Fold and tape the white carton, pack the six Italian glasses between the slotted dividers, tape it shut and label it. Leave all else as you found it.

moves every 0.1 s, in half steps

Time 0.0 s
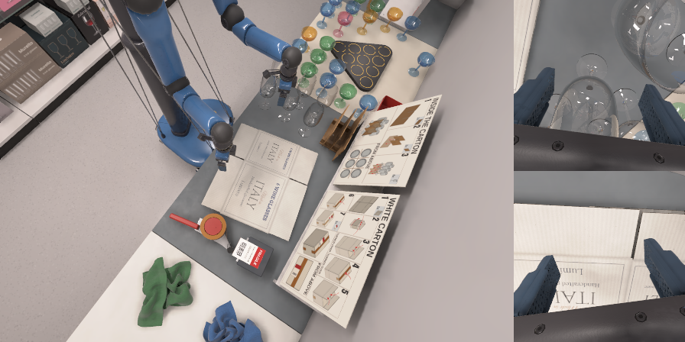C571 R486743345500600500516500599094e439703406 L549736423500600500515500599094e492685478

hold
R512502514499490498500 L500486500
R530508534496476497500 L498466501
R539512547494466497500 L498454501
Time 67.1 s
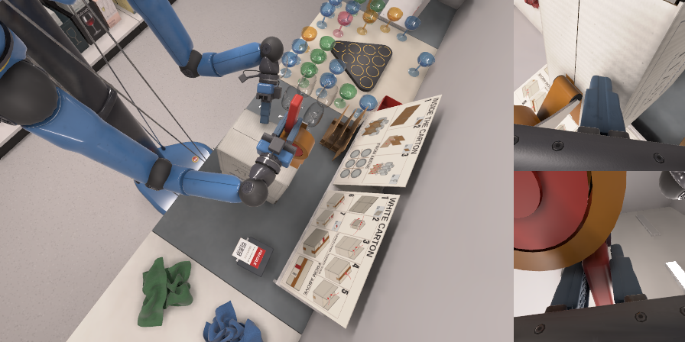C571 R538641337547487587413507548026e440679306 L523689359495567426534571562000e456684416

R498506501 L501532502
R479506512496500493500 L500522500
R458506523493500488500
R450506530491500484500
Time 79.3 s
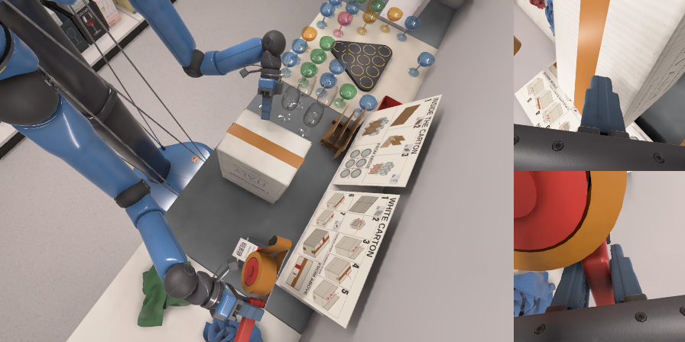C571 R515683210579547462536413467026e422683292 L523682359495567426534571562000e458683416

R461558467528524514500
R459558472528522514500
R459558475527522512500
R460558477526524513500
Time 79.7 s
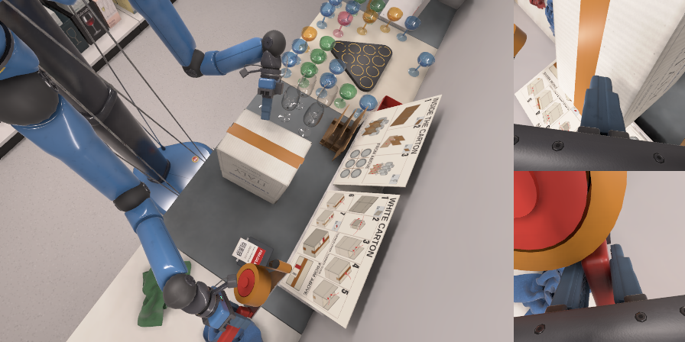C571 R507697203566563460537426444026e422682290 L523682359495567426534571562000e458683416

R459556479526524513500
R457554485527524512500
R455554493527526512500
R453552501525526512500
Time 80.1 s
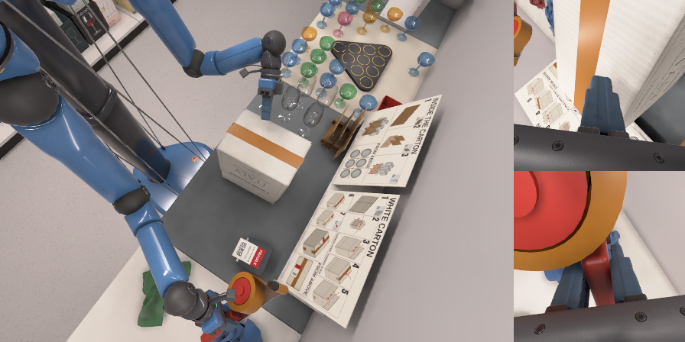C571 R497710200551577462531442424026e423681287 L523682359495567426534571562000e458683416

R450552505523526513500
R450550505525526512500
R452550504525526512500
R452550504525526512500
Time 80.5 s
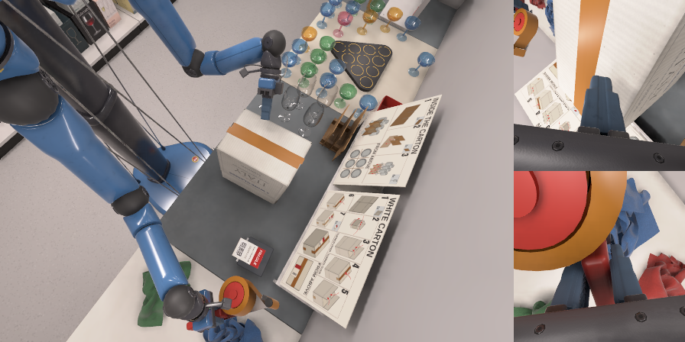C571 R487722201535588467519459411026e422681286 L523682359495567426534571562000e458683416

R451548506526526513500
R451544511523526513500
R451538518521526513500
R450536525519528514500
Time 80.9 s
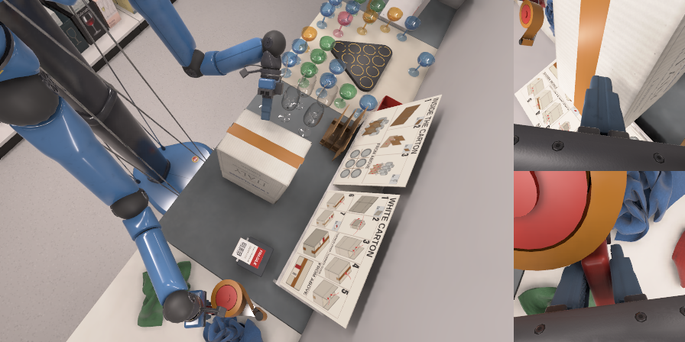C571 R476733203518596477503476403026e422680285 L523682359495567426534571562000e458683416

R452534529518528515500
R451534532519528514500
R450532530519528514500
R450532530519528514500
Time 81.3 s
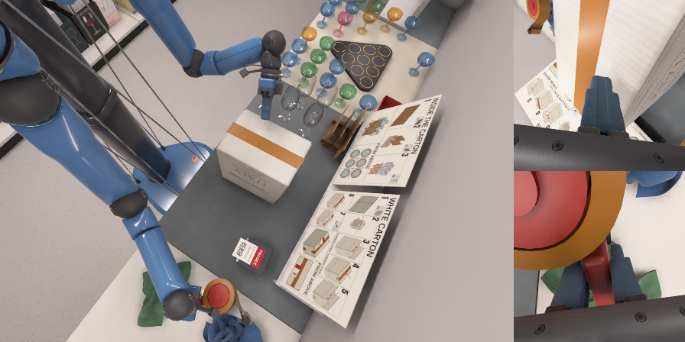C571 R465741210502599489483489402027e422680285 L523682359495567426534571562000e458683416

R450532530519528514500
R452530529519526514500
R453530531518526515500
R463524525513522511500
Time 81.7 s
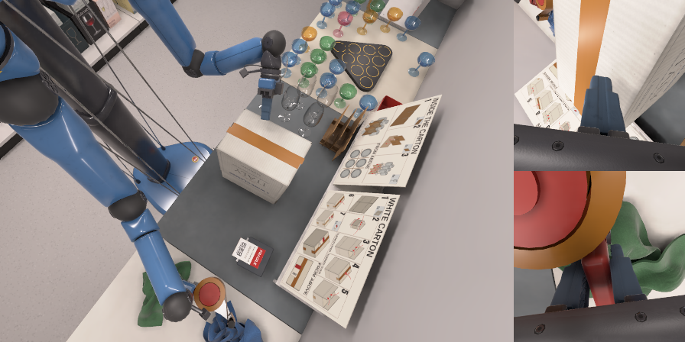C571 R454749216488599504464499407027e421680283 L523682359495567426534571562000e458683416

R483508511506510503500
R496498502
R500498500499500498500
R500496500
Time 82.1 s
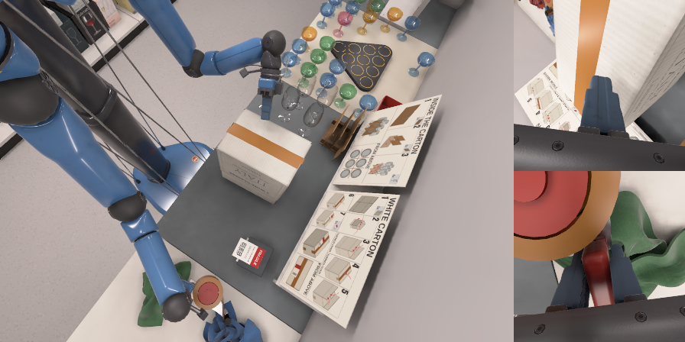C571 R453750217487599506461500408026e421679283 L523682359495567426534571562000e458683416

R501494502498500496500
hold
hold
B499502500
